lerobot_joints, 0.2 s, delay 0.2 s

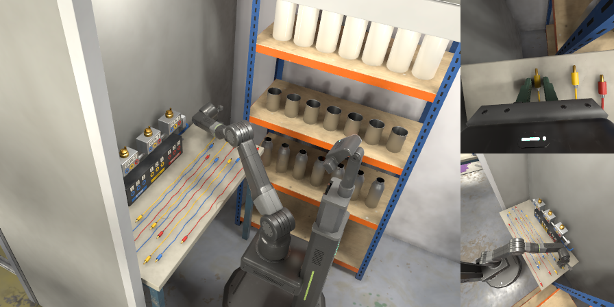R joints 27 54 49 -21 68 70, 624 -438 820, 0 -37 -93, -100 1 0, 24. Torso joints 265. Base. Camera -249 1150 2256, 33 -68 -66, -88 -47 4
{"j1.pos": 26.9, "j2.pos": 54.0, "j3.pos": 49.4, "j4.pos": -21.2, "j5.pos": 67.8, "j6.pos": 70.5, "grip.pos": 22, "t1.pos": 265.0, "forward.pos": 0.0, "left.pos": 0.0, "turn_left.pos": 0.0}

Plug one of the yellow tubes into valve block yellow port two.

{"j1.pos": 26.9, "j2.pos": 54.2, "j3.pos": 49.9, "j4.pos": -21.3, "j5.pos": 67.1, "j6.pos": 70.7, "grip.pos": 22, "t1.pos": 265.0, "forward.pos": 0.0, "left.pos": 0.0, "turn_left.pos": 0.0}
